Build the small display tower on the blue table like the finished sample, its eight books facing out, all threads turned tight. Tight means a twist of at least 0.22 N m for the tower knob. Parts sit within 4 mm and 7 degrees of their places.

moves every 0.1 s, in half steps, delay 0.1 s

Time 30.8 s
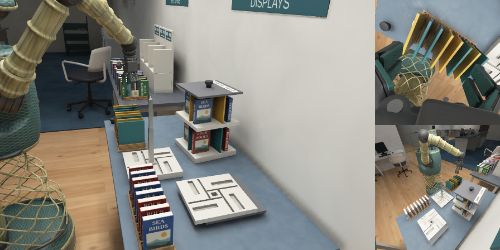C523 R425605632500600499552499415112e390489533

hold
R500494500
R500482500e500482500
R498466500e500464502
R498452502e498454500
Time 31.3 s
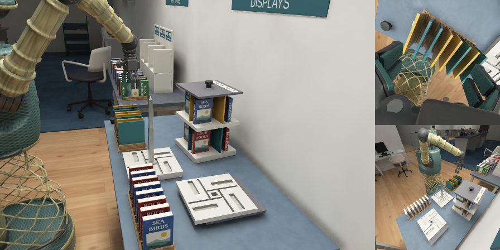C523 R425602632500600499552499415112e390488532

R498446502e496456497
R500452500e498458498
R500460500e500460500
R500464500e502462502
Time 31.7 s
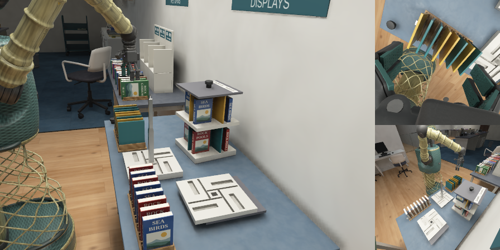C523 R425592632500600499552499415112e389478532

R500462500e500460500
R500464500e502460502
R498474500e504466503
Re504482503
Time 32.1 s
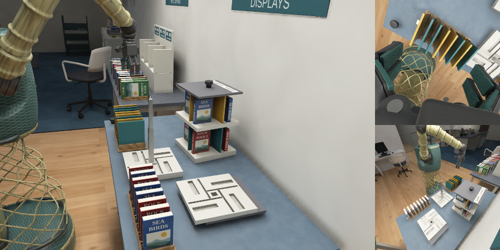C523 R425584632500600499552499415112e390470532

hold
hold
hold
hold
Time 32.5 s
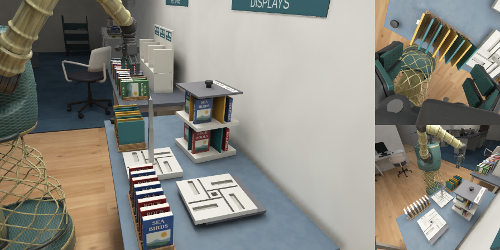C523 R425583632500600499552499415112e390467533

B502500497
B509500486
B519499469
R506502499 B526499456
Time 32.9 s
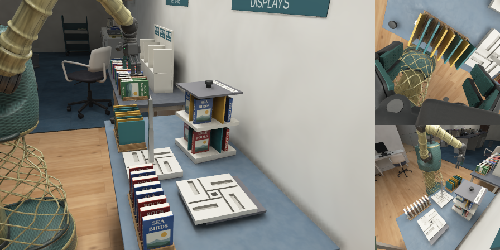C523 R428583629500600499550499413112e391467531

R506502497 B527499456
B521499466
B510500482
R493494504
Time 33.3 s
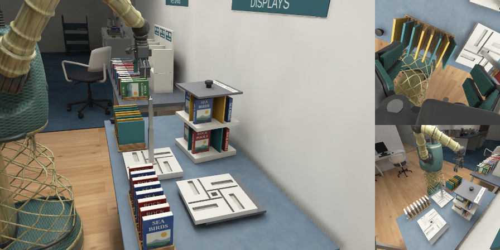C523 R443584614499600499539499408112e393467521

hold
hold
hold
hold
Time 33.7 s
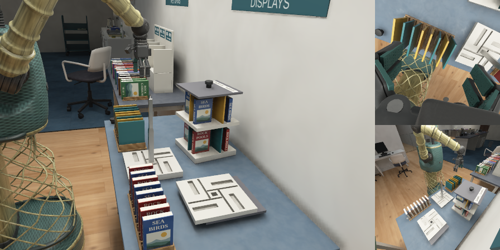C523 R443583614500600499539499408112e393467521

hold
hold
hold
hold
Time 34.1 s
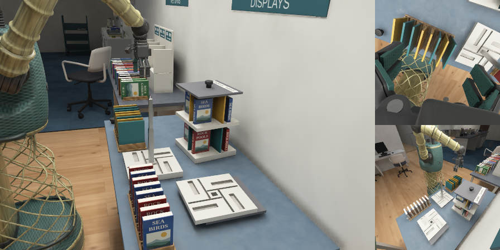C523 R442583614500600499539499408112e393467521

R499488490
R497482474500500500460
R494498441500502500460
R493522408500502500460e486508425
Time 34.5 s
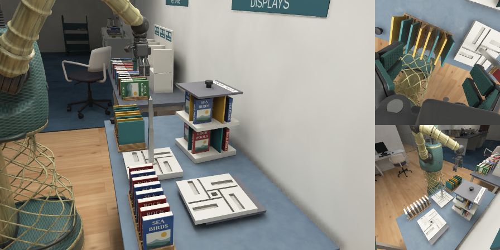C523 R442581610500600499539499408106e392467518

R497536391500502500460e483516409
R495540383500502500460e479518408
R493538384500502500470e475520409
R493538384e473522410
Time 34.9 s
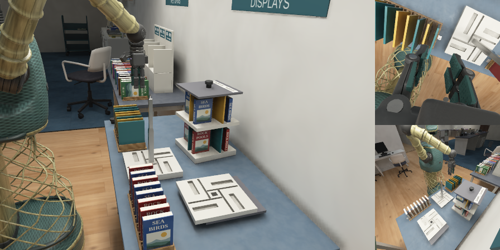C523 R441589586500600500537500407030e388470499

R495540383498502501500e469526411
R494540381e465530412
R496540381498502499500e464532413
R498536388498502499500e464530421
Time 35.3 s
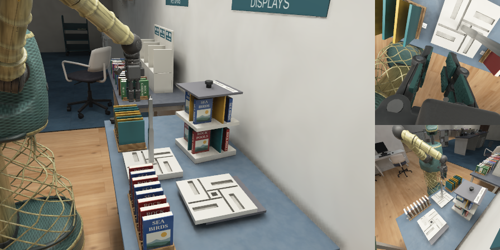C523 R440598560500600500536501407027e381476479

R501524427e477524448
R501512466e491516474
R502504485e501516481
R499504490498500501500e511554449
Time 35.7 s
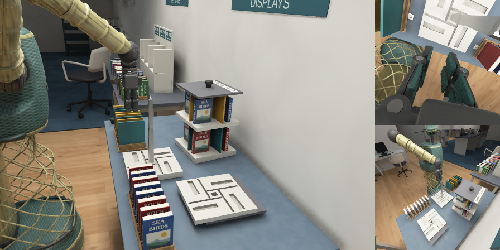C523 R440602546500600500536500407027e376482465

R500504485e520600416
R505506480500502500500e520624407
R507506481e512598432
R503504487e504558462
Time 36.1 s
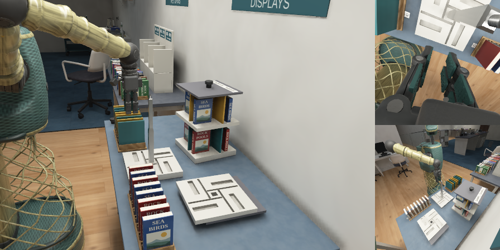C523 R440604542500600500535500406027e379501450

R500502492e502536477
R498504492e501544473
R499504488e501560466
R503504482e501566465
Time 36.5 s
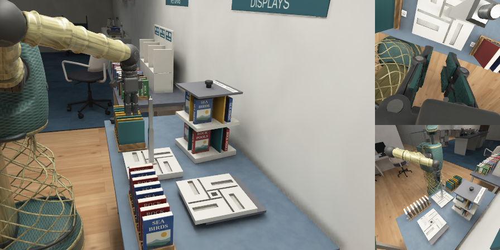C523 R440604540500600500535500406027e379512442

R505506480500502500500e502562468
R502506485e501556475
R499504488e498552478
R502508479e498582469
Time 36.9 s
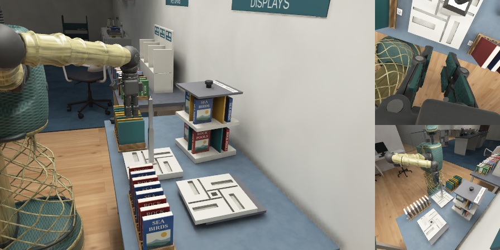C523 R441606536500600500534500406027e380526435

R510514462e492622457
R517520448500502500500e488640458
R516522446e487636468
R517518448e485628477
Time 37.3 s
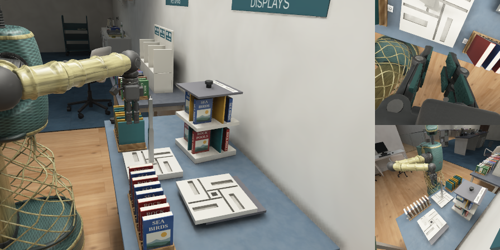C523 R444609526500600500533501406027e378550427

R519520441e479626483
R523524432498502499500e467618484
R526528420
R532534404498502499500
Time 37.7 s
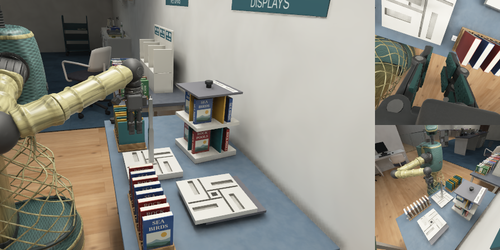C523 R449614512500600501533501406027e373578423

R536550399
R534570406498502501500
R524578429
R513570463e476518494
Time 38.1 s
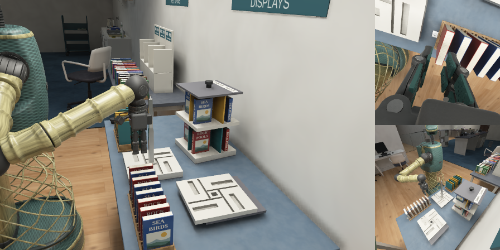C523 R456626492499600501531501405027e364599422

R504546491e485494492
R499518504e495490495
hold
hold
